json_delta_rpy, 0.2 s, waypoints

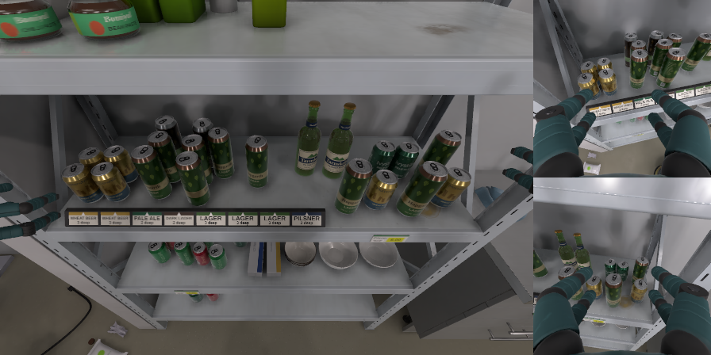R 413 -445 314, 94 6 -33, 9 -99 8, 76, tips 19 -46 131, 19 46 131, -19 46 131, -19 -46 131. L 398 431 226, 85 -14 -50, -20 -98 -6, 76, tips 19 46 131, 19 -46 131, -19 -46 131, -19 46 131. Base. Head 0 45. Camera 133 -1 556, 71 0 -71, 0 -100 0

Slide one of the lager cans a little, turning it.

{"right": {"position": {"x": -13.6, "y": 12.8, "z": -71.0}, "rotation": {"roll": 2.5, "pitch": 10.5, "yaw": 4.7}, "thumb": {"thumb_x": 0.0, "thumb_y": 0.0, "thumb_z": -0.3}, "index": {"index_x": 0.0, "index_y": 0.2, "index_z": -0.2}, "middle": {"middle_x": 0.0, "middle_y": 0.2, "middle_z": -0.2}, "ring": {"ring_x": 0.0, "ring_y": -0.2, "ring_z": -0.2}}, "left": {"position": {"x": -2.9, "y": -5.2, "z": -4.7}, "rotation": {"roll": -3.1, "pitch": 2.5, "yaw": -0.5}, "thumb": {"thumb_x": 0.0, "thumb_y": -0.5, "thumb_z": -0.2}, "index": {"index_x": 0.0, "index_y": -0.2, "index_z": 0.0}, "middle": {"middle_x": 0.0, "middle_y": -0.1, "middle_z": 0.0}, "ring": {"ring_x": 0.0, "ring_y": 0.2, "ring_z": 0.0}}, "base": {"forward": 0.0, "left": -0.1, "turn_left": 0.0}, "head": {"pan": 0.1, "tilt": 0.0}}
